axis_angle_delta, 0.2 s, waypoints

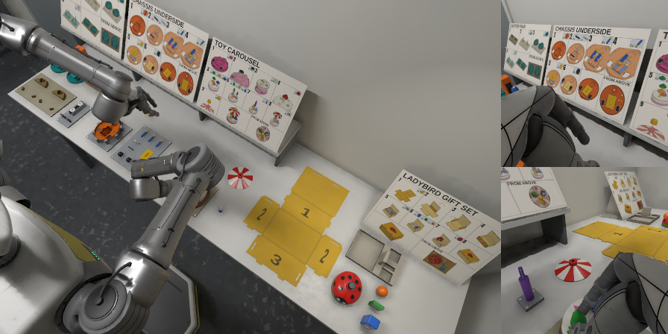R 532 24 887, 53 24 -81, 43 -90 2, 4, tips 16 36 134, 17 64 135, 7 48 69, -11 47 61. L 602 201 1144, 38 -28 -88, -58 -82 0, 12, tips 15 -31 134, 16 -71 135, 7 -47 80, -11 -43 71. Base. Camera 201 -449 2015, 41 24 -88, 57 -82 4

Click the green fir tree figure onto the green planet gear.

right position: 0.0 0.0 -0.6; rotation: -0.17 0.98 0.06 0.1; gripper: 0.0; thumb: 0.2 1.2 -0.4; index: 0.2 -1.1 -0.4; middle: 0.0 0.0 0.1; ring: 0.0 0.0 0.0
left position: 0.1 0.0 0.0; rotation: 0.83 0.53 -0.17 0.2; thumb: 0.0 0.0 0.0; index: -0.1 0.0 0.0; middle: 0.0 0.0 0.0; ring: 0.0 0.0 0.0
base: 0.0 0.1 0.0
